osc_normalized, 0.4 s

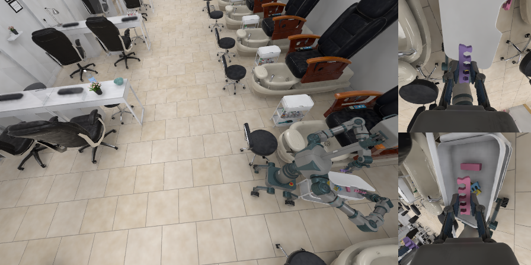R 601 -75 682, -3 54 -84, 4 -84 -54, 23. L 428 53 802, 2 -12 -99, 7 -99 12, 23. Base. Camera -704 -717 2299, -20 50 -84, 96 26 -7

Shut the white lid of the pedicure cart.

[0.007, -0.202, -0.393, -0.093, -0.006, 0.004, 0.56, 0.151, 0.046, 0.309, 0.051, 0.005, -0.027, 0.56, 0.000, 0.000, 0.000]
